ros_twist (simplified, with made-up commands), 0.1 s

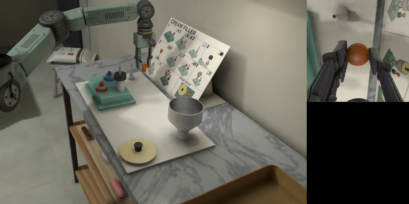R 845 39 106, 1 0 -100, 98 -20 1, 36. Camera 79 -909 664, 56 64 -53, 77 -64 5

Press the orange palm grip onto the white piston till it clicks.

twist: {linear: {x: -0.083, y: -0.031, z: 0.211}, angular: {x: 0.00, y: 0.00, z: 0.00}}
gripper: {position: 0.026}
